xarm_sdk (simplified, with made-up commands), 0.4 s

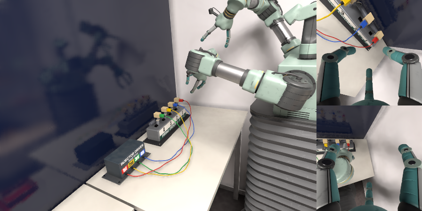R 471 -115 564, 65 -35 -68, -45 -89 3, 142, tips 0 -82 147, 71 41 147, -71 41 147. L 597 -61 272, 57 -6 -82, 82 0 57, 74, tips 0 45 147, 39 -22 147, -39 -23 147. Base. Camera -29 975 630, 63 -69 -36, -76 -64 -11
right.set_servo_cartesian([470.6, -114.8, 564.3, 177.2, -47.2, -24.5])
right.set_gripper_position(850)
right.move_thumb(0.0, -81.8, 146.7)
right.move_index(70.7, 40.8, 146.7)
right.move_middle(-70.7, 40.8, 146.7)
left.set_servo_cartesian([597.4, -60.9, 271.7, 145.1, 2.9, 87.8])
left.set_gripper_position(440)
left.move_thumb(0.0, 44.9, 146.8)
left.move_index(38.8, -22.3, 146.7)
left.move_middle(-38.6, -22.5, 147.0)
base.move(0.0, 0.0, 0.0)

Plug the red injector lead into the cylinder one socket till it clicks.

right.set_servo_cartesian([470.8, -115.1, 564.2, 177.2, -47.2, -24.5])
left.set_servo_cartesian([593.2, -59.7, 275.9, 145.3, 2.9, 87.8])
left.move_thumb(0.0, 45.0, 146.7)
left.move_index(38.9, -22.5, 146.6)
left.move_middle(-38.7, -22.7, 146.9)
base.move(0.2, 0.0, 0.0)
